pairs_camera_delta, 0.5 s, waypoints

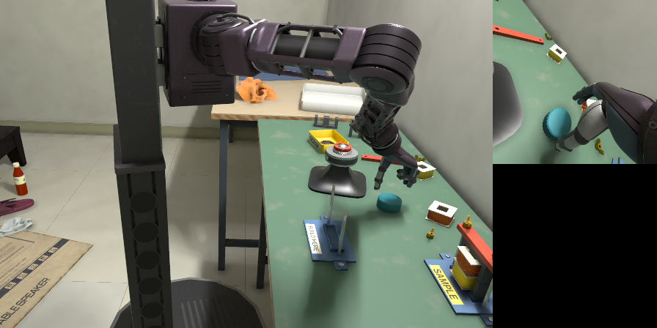R 355 47 998, -4 90 44, 96 -9 27, 73, tips 12 -3 104, 20 82 106, 6 82 106, -8 33 55, -18 32 50. Base. Camera 1338, 4 -89 -44

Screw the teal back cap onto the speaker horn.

position x=-2 y=+44 z=+21 grip=+1 thumb thumb_x=+0 thumb_y=+0 thumb_z=+0 index index_x=+0 index_y=+0 index_z=+0 middle middle_x=+0 middle_y=+1 middle_z=+0 ring ring_x=+0 ring_y=+0 ring_z=+0 little little_x=+0 little_y=+0 little_z=+0
